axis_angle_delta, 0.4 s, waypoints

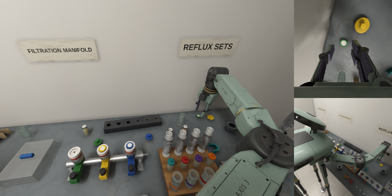R 754 -381 902, 8 4 -100, -92 -39 -9, 46. Base. Camera 244 -7 1354, 83 -7 -55, -8 -100 0

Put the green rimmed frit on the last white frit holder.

position: 0.1 -0.1 -3.1; rotation: -0.71 -0.69 -0.14 0.2; gripper: 3.5
base: 0.0 0.0 0.0
